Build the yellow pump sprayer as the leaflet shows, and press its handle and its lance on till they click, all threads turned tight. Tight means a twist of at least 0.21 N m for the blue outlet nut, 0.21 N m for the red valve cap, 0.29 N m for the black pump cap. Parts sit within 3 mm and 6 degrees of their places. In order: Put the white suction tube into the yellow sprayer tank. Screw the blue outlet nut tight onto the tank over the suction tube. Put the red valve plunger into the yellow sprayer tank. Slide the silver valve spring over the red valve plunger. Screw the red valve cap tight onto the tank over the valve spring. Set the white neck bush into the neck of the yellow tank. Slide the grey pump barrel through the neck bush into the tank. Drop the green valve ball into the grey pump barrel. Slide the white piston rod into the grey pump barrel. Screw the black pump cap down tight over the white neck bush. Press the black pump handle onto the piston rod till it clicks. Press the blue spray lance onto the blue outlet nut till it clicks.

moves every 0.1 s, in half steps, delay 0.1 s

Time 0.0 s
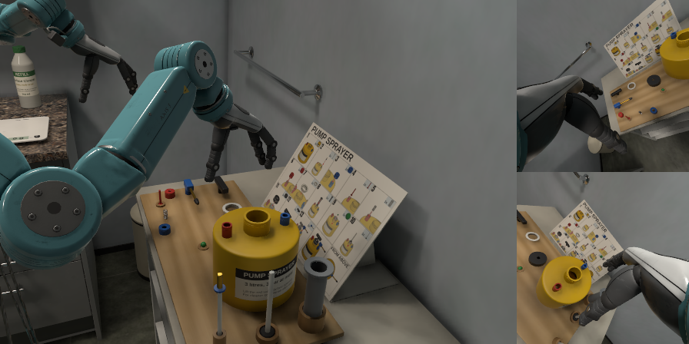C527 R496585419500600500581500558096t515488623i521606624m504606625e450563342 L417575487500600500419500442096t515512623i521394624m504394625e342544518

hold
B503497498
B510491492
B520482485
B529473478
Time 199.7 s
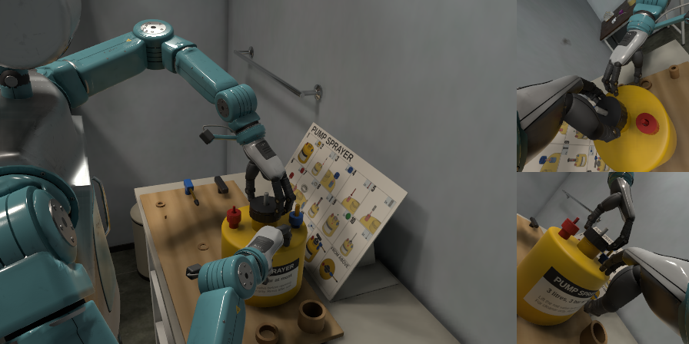C527 R515635416527583548540445573070t515505625i524589626m506591625e482623304 L510617441500600501432500574063t515491624i523413626m506413625e443554506

L503504501498576501500
Ri501500500 L503504501501588502500
L503504501501598502500
Rm500488500 L502504499499604503500
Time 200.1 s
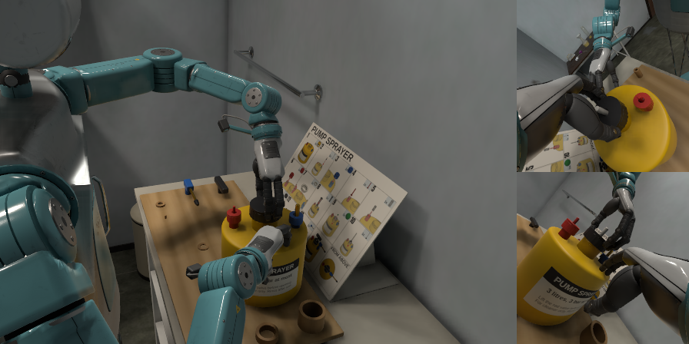C527 R515635416527584548540445573070t515505625i524589626m506591626e482623304 L511617441501600501489499599063t516491625i524413626m506414625e450566500

Rm500488499 L502502499499608503500t499480498e569512416
L502502499501610502500
L502502499501590502500t499489500i500506500m500505500
Ri500500499m500488499 L502502499501548502500t500499500i500501500m500501500
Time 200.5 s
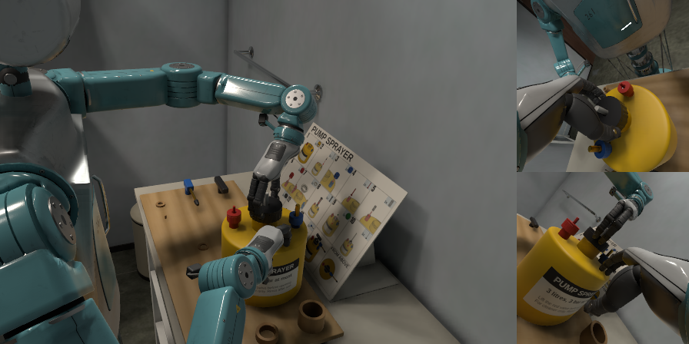C527 R515635416527584548540445573070t515505625i524589625m506591625e482622304 L511617441501600499559500580063t516491625i524413626m506414625e463568483

L502502499501516502500t500501500i500499500m500499500
Ri499500500 Lt500501500i500498500m500498500
Rm500487500 Lt499502500i500498500m500498500
Lt500502500i500497500m500497500
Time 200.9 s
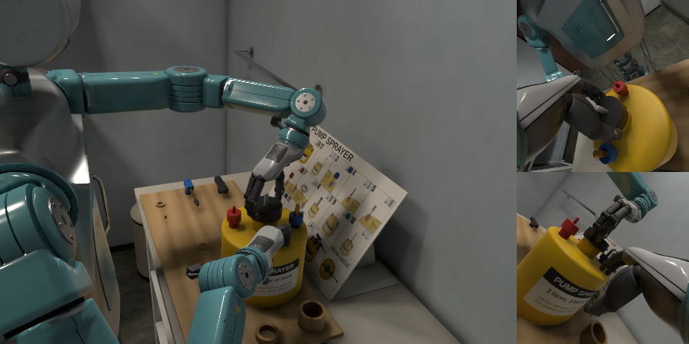C527 R515635416527584548540445573070t515505625i524589625m506590625e482622304 L511617441501600500565500576067t517494625i524411626m506412625e464568480

Lt499506500i500495500m500496500
Lt499504500i500497500
Ri500499500m500486499 L500500500501488502500i500499500
L501500502500448500500e471496553
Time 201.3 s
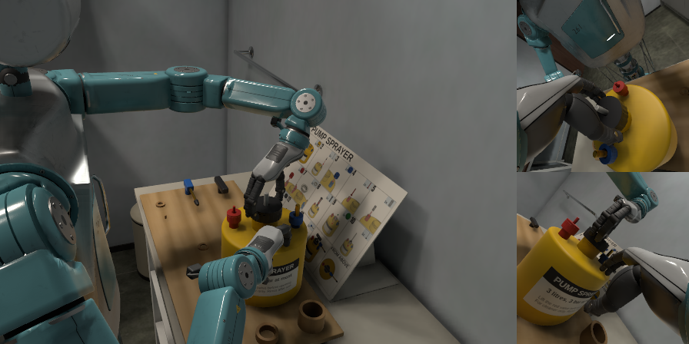C527 R515635416527584548540445573070t515505625i524590625m506590625e482622304 L511617441500600500564500577075t516498625i524407626m506408625e464568480

L499498503500410500500
R500518500493502504500 L499498503498394501500
L500498500497392499500e430484583
Rm501486500 L500500500499392498500
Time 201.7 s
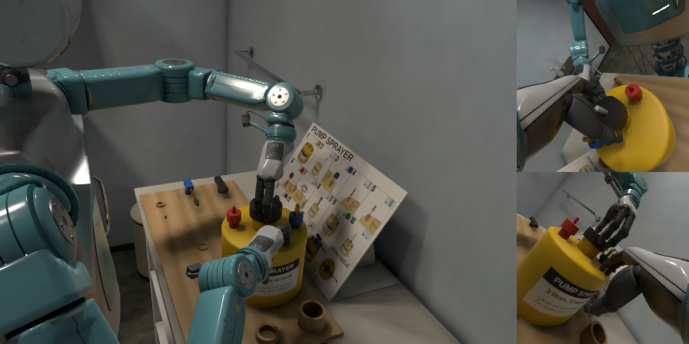C527 R515634416527584548541445573070t515505625i524589625m506590625e482623305 L511617441500600501496499600076t516498625i524408626m506408625e451566499

L500498500499398498500e446450548
L500500500497410499500
Ri500500501 L500500500497422499500e476438511
Rm500486499 L500500500497428499500
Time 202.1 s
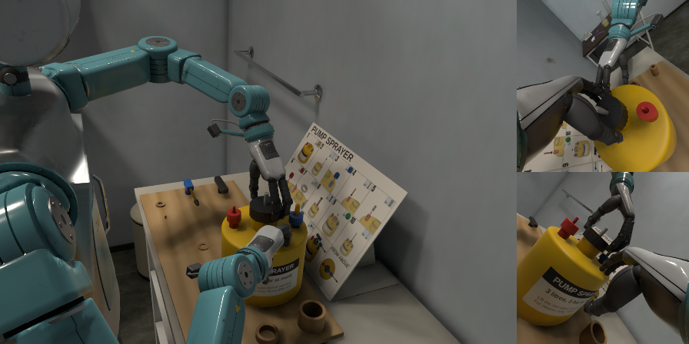C527 R515634416527583548541445573070t515505625i524589625m507590625e482622305 L511617441500600501439499579076t516498625i524408626m506408625e444558505

Re502502503 L500498500498430501500e495468496
Rm499485499 L499500498500430500500e504494495
L502500499500428500500
L503500501499416498500
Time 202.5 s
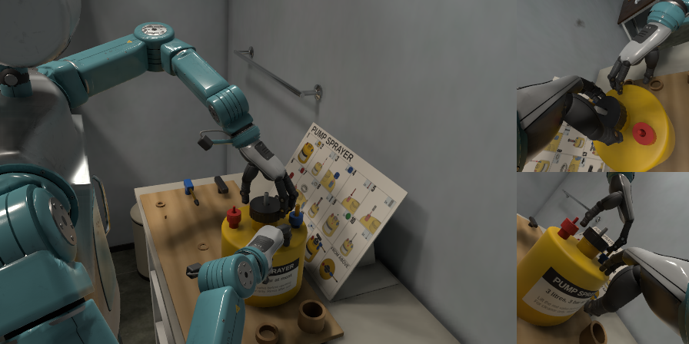C527 R515634416527583548541445573070t515505625i524589626m507590625e482623305 L510617441499600500405499532076t516498625i524408626m506408625e443551504

Ri500499499 L504500499499404498500
L503498498500396500500e556494443
L502500499500392500500
L503500501502390499500e564500419
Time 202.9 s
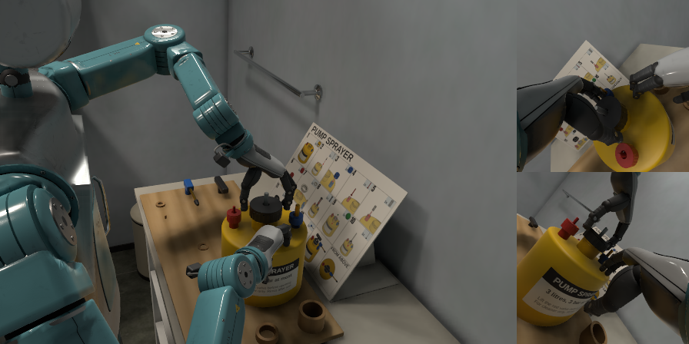C527 R515634416527583548541445573070t515505625i524589625m506590625e482623305 L510617440500600499405499468076t516498625i524408626m506408625e451551497

L502502499501392502500
L502502499501392502500e551512418
L502502499501392502500e544508415
L499502498501392502500e536492413
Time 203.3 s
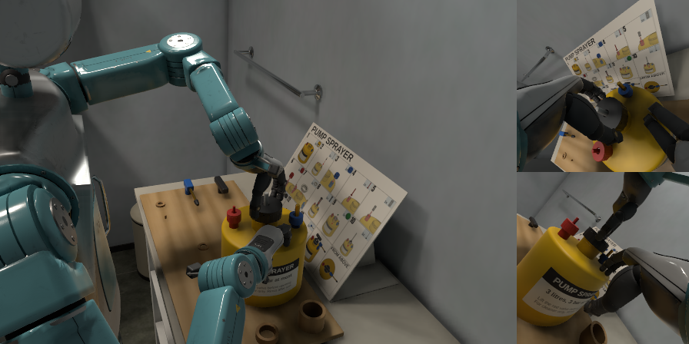C527 R515634416527584548541445573069t515505625i524589625m506589625e482623305 L511617441501600499466500406076t516498625i524408626m506408625e465552477

Ri500500501 L500502500501396502500t500499500i500501500m500502500e528500426
L502500499500430500500t500496500i500507500m500505500
L502500499500470500500i500509500e509520484
Lt499496500i500504500m500505500
